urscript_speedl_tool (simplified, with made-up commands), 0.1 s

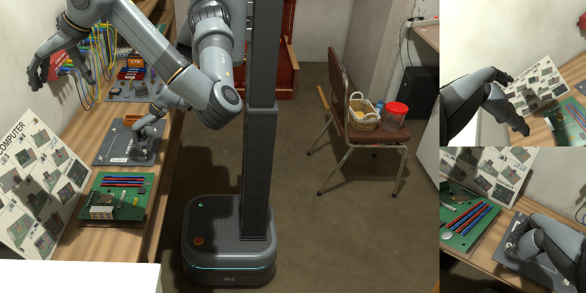R -276 805 1071, 6 97 -26, -100 6 2, 0, tips 16 35 124, 25 59 126, 6 44 68, -13 42 61. L -370 399 802, 0 100 0, 100 0 0, 96, tips 17 13 122, 29 -106 123, 6 -107 125, -18 -107 121. Base. Camera 872, 0 60 80, 100 0 0

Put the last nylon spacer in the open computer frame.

right: speedl(in_tool([-0.009, 0.002, 0.028, 0.00, 0.00, 0.00]), a=5)
right: rq_move(254)
right: set_thumb([0.000, 0.000, 0.000])
right: set_index([0.000, 0.000, 0.000])
right: set_middle([0.000, 0.000, 0.000])
right: set_ring([0.000, 0.000, 0.000])
left: speedl(in_tool([0.000, 0.000, 0.000, 0.00, 0.00, 0.00]), a=5)
left: rq_move(0)
left: set_thumb([0.000, 0.000, 0.000])
left: set_index([0.000, 0.000, 0.000])
left: set_middle([0.000, 0.000, 0.000])
left: set_ring([0.000, 0.000, 0.000])
set_base([0.000, 0.000, 0.00])
